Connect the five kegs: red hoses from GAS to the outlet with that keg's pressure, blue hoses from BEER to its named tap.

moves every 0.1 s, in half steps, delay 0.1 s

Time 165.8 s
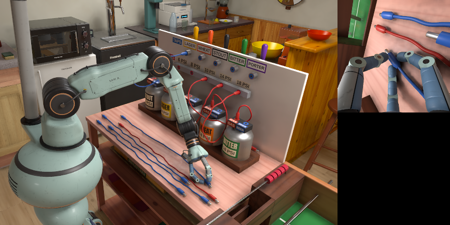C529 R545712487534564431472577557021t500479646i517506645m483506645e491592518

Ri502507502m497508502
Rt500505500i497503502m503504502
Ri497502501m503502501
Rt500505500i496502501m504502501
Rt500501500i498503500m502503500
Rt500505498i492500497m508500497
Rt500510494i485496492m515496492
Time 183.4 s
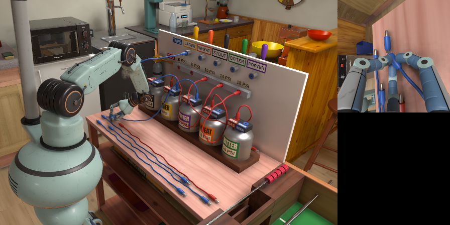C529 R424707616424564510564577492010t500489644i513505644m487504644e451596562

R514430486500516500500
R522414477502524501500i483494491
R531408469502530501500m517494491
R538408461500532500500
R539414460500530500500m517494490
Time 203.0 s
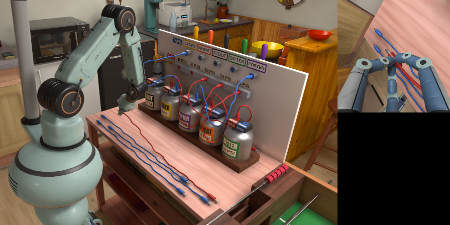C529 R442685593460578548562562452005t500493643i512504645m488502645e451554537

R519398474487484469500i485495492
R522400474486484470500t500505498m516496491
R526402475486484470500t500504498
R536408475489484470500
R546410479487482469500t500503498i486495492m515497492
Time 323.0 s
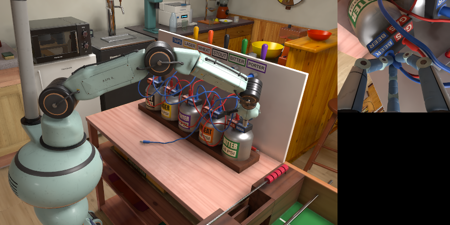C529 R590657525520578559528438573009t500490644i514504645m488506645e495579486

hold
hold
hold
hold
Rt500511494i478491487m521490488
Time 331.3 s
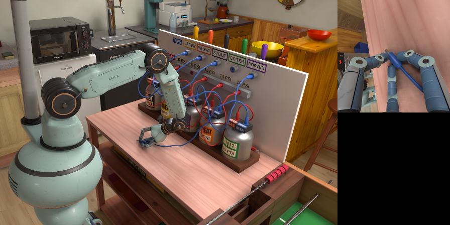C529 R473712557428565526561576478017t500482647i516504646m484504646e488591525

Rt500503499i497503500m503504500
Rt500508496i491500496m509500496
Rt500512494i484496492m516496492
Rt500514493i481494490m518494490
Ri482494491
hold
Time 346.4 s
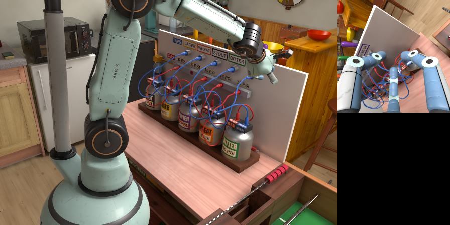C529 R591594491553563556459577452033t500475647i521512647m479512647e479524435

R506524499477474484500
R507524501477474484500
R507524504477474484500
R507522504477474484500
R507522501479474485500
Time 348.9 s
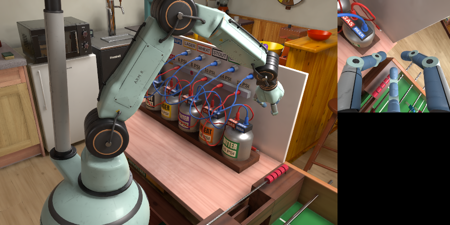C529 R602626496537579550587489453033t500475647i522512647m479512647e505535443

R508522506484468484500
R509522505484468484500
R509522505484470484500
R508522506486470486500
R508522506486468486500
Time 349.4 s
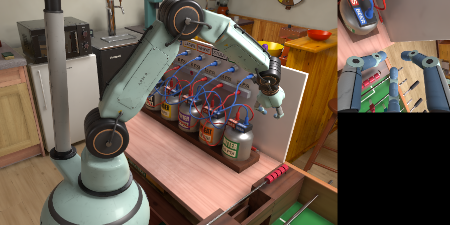C529 R604633497534581548594470483033t500475647i522512647m479512647e509538445

R506522505484468484500
R506520505486470486500
R505510504492482491500
R502504501
hold
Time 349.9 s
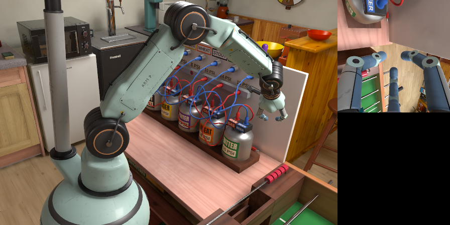C529 R605638499532582547590458512033t500475647i522512647m479512647e513541447

hold
R502510504494486495500
R505520507489472488500
R509522508486468486500
R509520508486468486500
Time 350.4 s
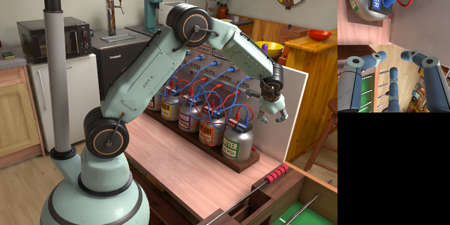C529 R606641500530583547585454526033t500475647i522512647m479512647e515543447

R506522508486468486500
R508522506487468484500
R508522506487468484500
R506520508487468484500
R506520508489468485500
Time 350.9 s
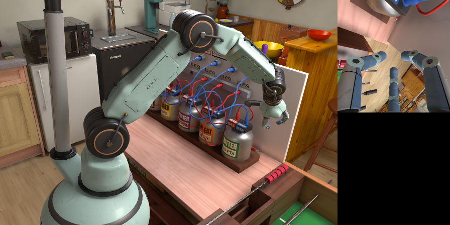C529 R608647502528585545565449556033t500475647i522512647m479512647e519547450

R506522508487468487500
R506522508487468487500
R506522508489466485500
R506520508489466485500
R506520508489468485500
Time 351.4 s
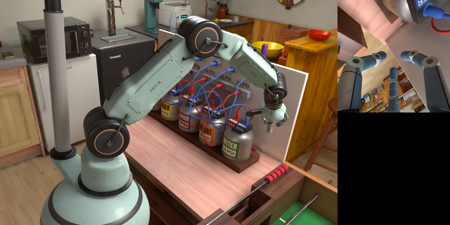C529 R610653504526586544536449578033t500475647i522512647m479512647e523551452

R505520509489468485500
R505520509489466485500
R508522509489466485500
R508520509489468485500
R505522509489468485500
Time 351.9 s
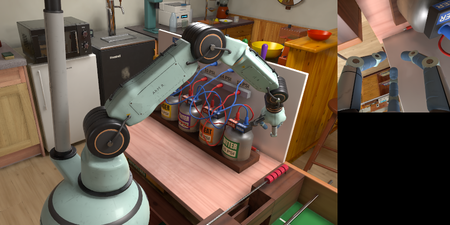C529 R611658506524587542502456590033t500475647i522512647m479512647e526556454

R505520509489466485500
R505520509489466485500
R505520509490468487500
R507520511490466487500
R507522511490466487500
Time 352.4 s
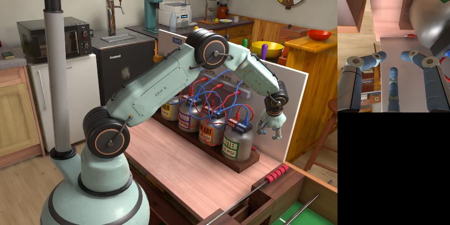C529 R613664509523588541468467589033t500475647i522512647m479512647e529561456

R507522511492466485500
R505524509490466484500
R507524511489466485500
R507526511490466487500
R508528512490466487500
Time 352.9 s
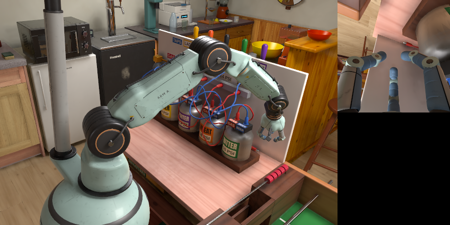C529 R614671512521589539434483574033t500475647i522512647m479512647e533568459

R508528512490468487500
R510530513492468485500
R510532513492466485500
R510536516490466487500
R510542516490466487500
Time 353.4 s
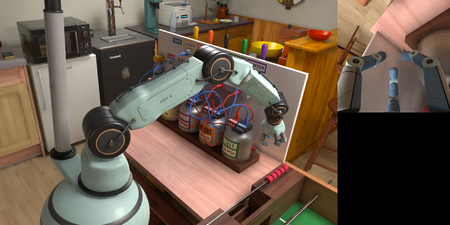C529 R617679515521590538415498552033t500475647i522512647m479512647e536575461

R513548519492466485500
R515554520493468486500
R516558521495472488500
R516558521496478489500
R513548516498488493500
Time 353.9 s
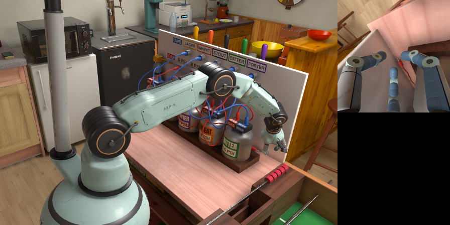C529 R620693521520590538404511525033t500475647i522512647m479512647e540589465

R508534512
R505516507501498498500
hold
hold
hold
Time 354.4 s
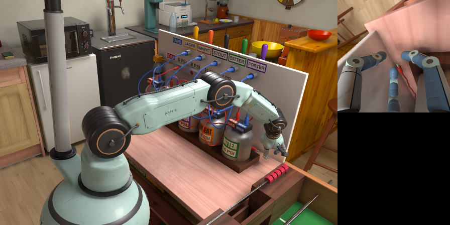C529 R622699523521590538403514520033t500475647i522512647m479512647e541598466

R500500500i489494499m487508500
Ri481490491m479512504
Ri481490490m479512503
Ri482490489m479512501
Ri484491486m479512498
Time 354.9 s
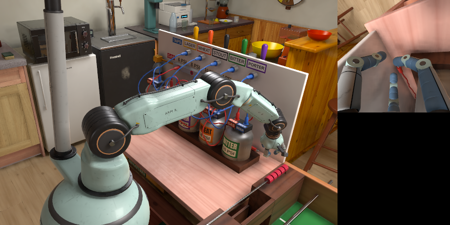C529 R622700523521590539403514521035t500475647i504503639m459523650e541598466

Ri485491486m479512497
Ri486492484m479512494
Ri489494485m480511493
Ri493496488m484509494
Ri496498490m489506496
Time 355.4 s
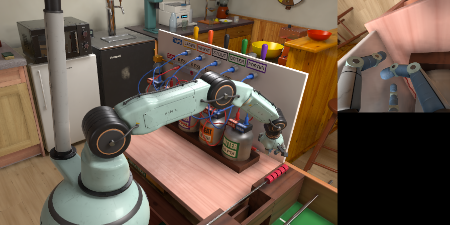C529 R622699523521590539403514521071t500475647i482490616m426542643e541598466

Ri499499492m492505497
Rt500500499i499499492m493505496
Rt500486500i501500494m495503498
Rt500492498i500500492m496503497
Rt500521493i500500492
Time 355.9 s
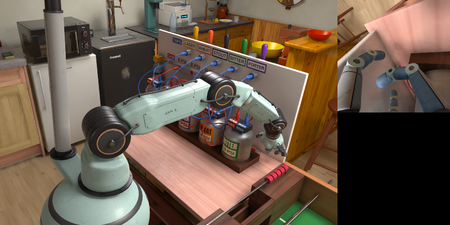C529 R622699523521590539403514521084t500469647i481489606m416549639e541598466

Rt500529492i501500492
Rt500528490i501500494
Rt500526486i501500496m499500500
Rt500525483
Rt500523481
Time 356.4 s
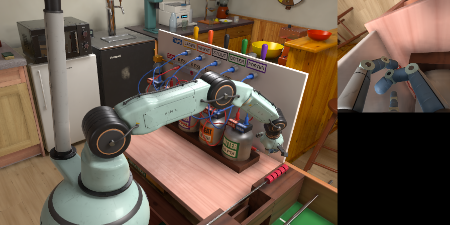C529 R622699523521590539403514521071t500510630i482489596m414550637e541598466

Rt500514486
Rt500509489
Rt500507490
Rt500507489
Rt500507489
R501502498498500499500t500507489
R512512502491496492500t500507490
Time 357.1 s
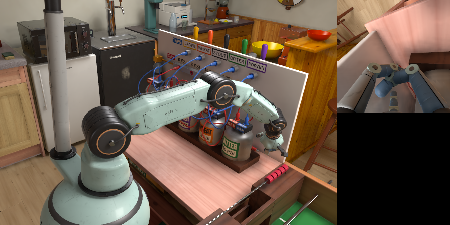C529 R622699523521590538403514521076t500518620i482491592m414550637e541598467

R520522504483490486500t500507490
R523526506478486482500t500507489
R525526508480486481500t500507490
R524526509480486481500
R521528509481488482500t500507489
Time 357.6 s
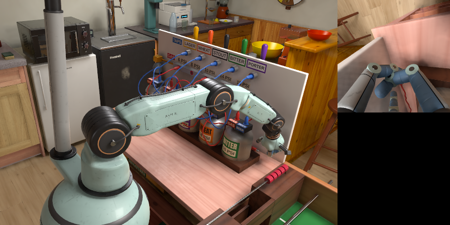C529 R628706524530592527405529507076t500519619i482491592m414550637e541609471

R511536515495494491500
R502542520511498499500t500506490
R500534516514498499500t500507491i501499504
R498524512509500495500
R498520509t500506490m502498502
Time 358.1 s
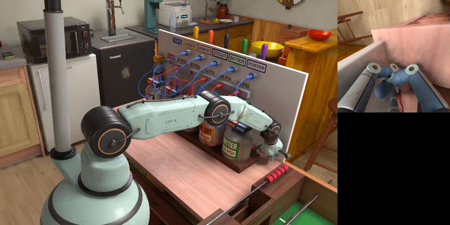C529 R630714527534589530406535502078t500519618i482491591m412551636e541618471

R501516506t500506490m506496504
R504510498494502495500t500506491m509494506
R506498492492500494500m508492506
R499494489491498495500m507490506
R490494487490494499500t500506490m505490505
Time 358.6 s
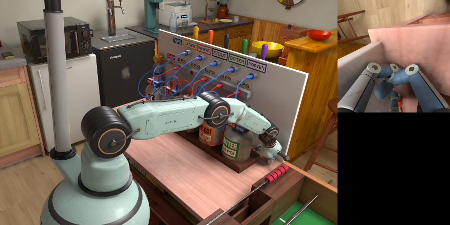C529 R630716528537588529408538501076t500519618i482491591m416550638e540618472

R487494487489490501500m503494503
R485496487490490502500t500506491m499502500
R483496489492490501500t500506492m499509498
R485496490492490501500m499515495
R496494505t500506490m496518491
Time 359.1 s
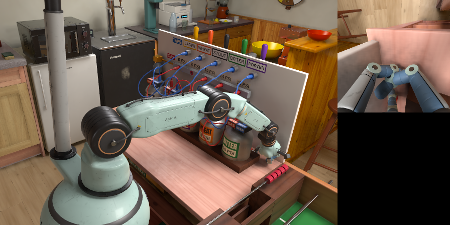C529 R627714524534591525408538491074t500519617i481491591m416544640e540612472

R509494518497498500500m495517490
R510498516t500506491m495507493
R505498507t500506493m497493501
Rt500506492m501488505
Rt500506491m502490506
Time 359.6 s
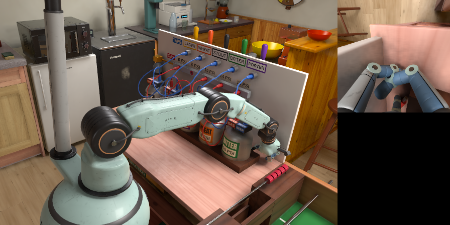C529 R627713526533591524408537487082t500519617i481491591m411560632e540615473

R499498502m503494504
R492488506t500506491
R484482516t500506492
R481490523501496506500
R481504529502492510500t500506491
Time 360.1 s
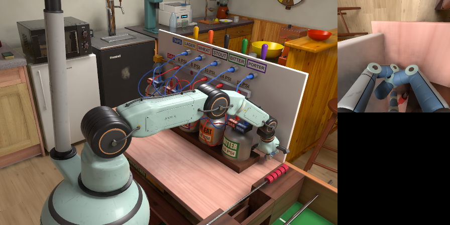C529 R626711528533591524408537487077t500519617i481491590m414549637e539611474

R482512532504492511500
R483510530504492511500t500506492
R486510520502490507500
R491512508499490502500
R493506496493492502500t500506491
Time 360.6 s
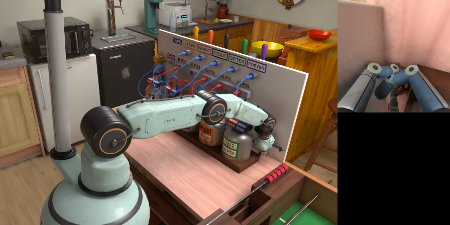C529 R620713535523593528407529480077t500520617i481491591m414549637e538620476

R490502487489492504500
R498498483490494499500
R505496481491498495500t500506492
R515498473494504495500m502501501
R518502466497508497500t500506491m505501502
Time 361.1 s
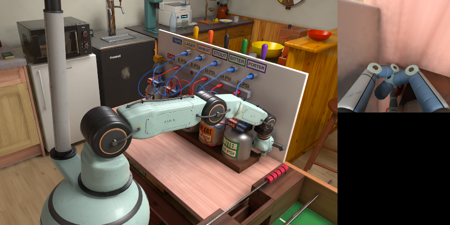C529 R620713532522595522408528473078t500520617i481491590m412549636e538619476

R522500464497506497500t500507488m507500503
R524496465495502496500m509500505
R524496468495500493500t500506490m510500506
R524496468494500492500t500506492m510500505
R524496468494500492500t500505492m509501505
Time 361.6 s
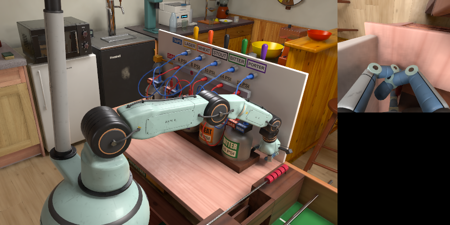C529 R626712522527595518408531477077t500520616i481491590m415549638e541617472

R524498468495500493500m506501503
R524498465495502493500t500505492m503502501
R524498465494502492500t500506493m501502499
R524498468494500492500t500506493m499503498
R523496472495500493500t500505491m498502497
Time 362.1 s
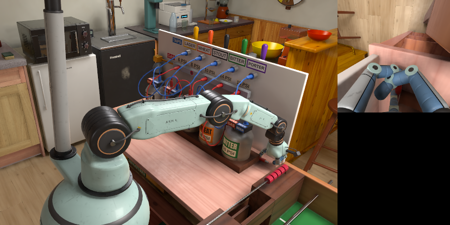C529 R632711514532594514409534477076t500520617i481491590m417550639e542615469

R514496483t500505491m496500497
Rt500505492m497498499
R500500500498498499500t500506493m499498500
Rm501499502
R502498501t500493509i512504532m521488511
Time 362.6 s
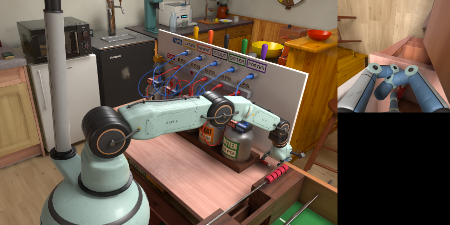C529 R635710510534593512410536476078t500520617i481491590m413550636e543616467

R503490503t500455529i541521556m526485510
R503480503500502500500t500457527
R495466503503506503500i538521536m515492502
R485458506505512507500t500482504m512494500
R481470505506516508500t500460501m511494500
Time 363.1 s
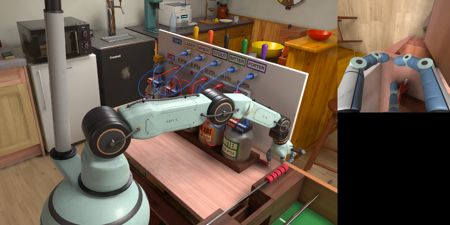C529 R635705512534593512409536479057t500477646i514509644m440534646e542609468

R482490509506518508500t500466499m511494500
R483500514508520509500t500488498m511493500
R482504516508520509500t500508498m511493500
R481502513508520509500t500512500m511494500
R480502515509520510500t500512500m511494500
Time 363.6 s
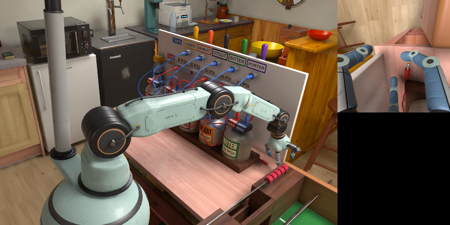C529 R631702514529595513405530496068t500450646i521512646m455526646e542607469

R480502515511522509500t500512500m510494500
R480502515508522509500t500512500m510494500
R480500515509522510500t500512500m510494500
R480502515509522510500t500510500m510494500
R480502515509522510500t500505500m505497500
